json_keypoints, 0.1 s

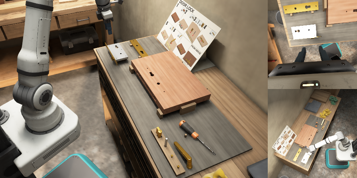R 590 157 243, 9 -4 -100, -42 -91 0, 45. Camera -129 -703 886, 52 49 -70, 68 -73 0
{"arm": {"points": [580.0, 161.3, 362.8, 604.0, 186.3, 243.4, 576.6, 127.9, 243.1]}}

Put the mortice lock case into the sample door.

{"arm": {"points": [580.1, 161.3, 356.5, 604.1, 186.4, 237.2, 576.7, 127.9, 236.9]}}
